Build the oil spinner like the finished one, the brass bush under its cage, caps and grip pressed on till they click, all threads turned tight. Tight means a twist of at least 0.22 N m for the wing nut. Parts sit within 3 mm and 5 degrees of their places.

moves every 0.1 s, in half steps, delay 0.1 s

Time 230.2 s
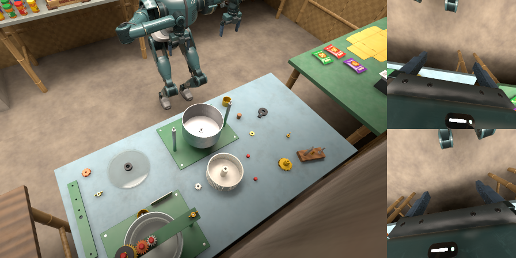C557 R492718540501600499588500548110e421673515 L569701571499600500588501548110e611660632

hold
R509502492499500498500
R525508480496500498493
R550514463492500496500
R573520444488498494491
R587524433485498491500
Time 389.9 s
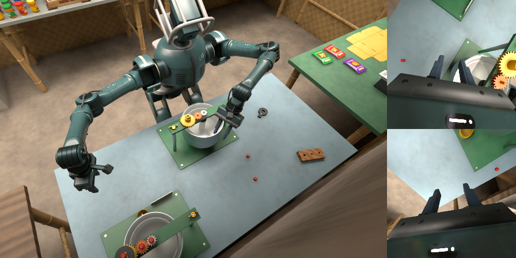C557 R422696319499600499516499401055e408669389 L543704376469587461420499560036e599656462

L600556445499472498500
L600556445500472500500
L598556447500472500500e495534481
L598556447499472498500
L597558448499474498500
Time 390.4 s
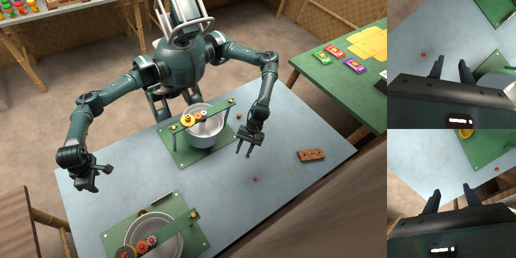C557 R422696319499600499516499401055e408669389 L571719361481587454407499537036e601666459

L585566455499476498500
L570572462500480500497
L549580471500486500497
L531586481497490500500
L515578490
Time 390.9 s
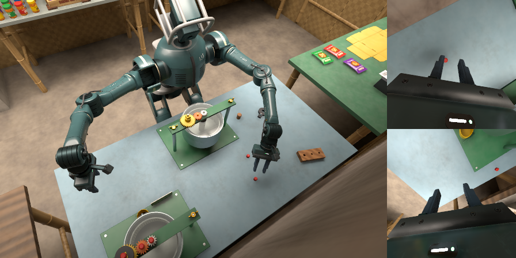C557 R422696319499600499516499401055e408669389 L593738349490587451401499517033e595681451

L505564496500498500500
L499546498
L497528500
L498514501
hold
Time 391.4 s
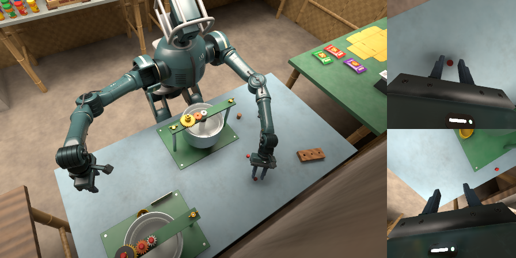C557 R422696319499600499516499401055e408669389 L595754348492586450401499515033e592691448

L500500500
hold
hold
L500508500
L500516500499500498494
L500524500
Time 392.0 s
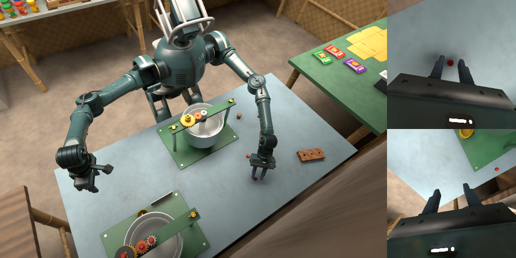C557 R422696319499600499516499401055e408669389 L595756348492586450401499515033e592692448

L501526502
L500518500
L500510500
hold
hold
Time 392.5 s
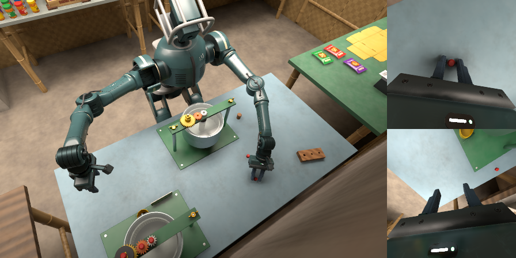C557 R422696319499600499516499401055e408669389 L595761348492586450401500515027e591695448

L500500500500500500473
hold
hold
hold
hold
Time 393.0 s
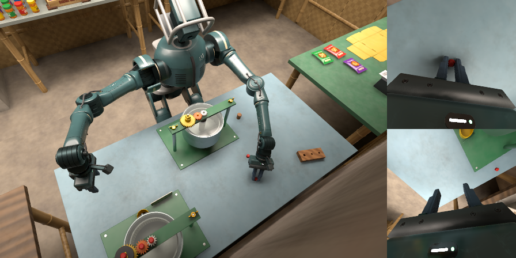C557 R422696319499600499516499401055e408669389 L595761348492586450401500515017e591695448

hold
L498476501
L497450503
L489422512500502500500
L472402523
L451400542500502500500e539406538
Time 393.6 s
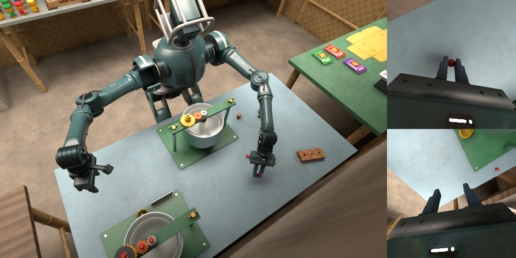C557 R422696319499600499516499401055e408669389 L593748349492586449401500515017e595688450

L433410557501504502500e531402545
L422424565501506502500e524416545
L416430570501506502500
L414434572501506502500
L416434570
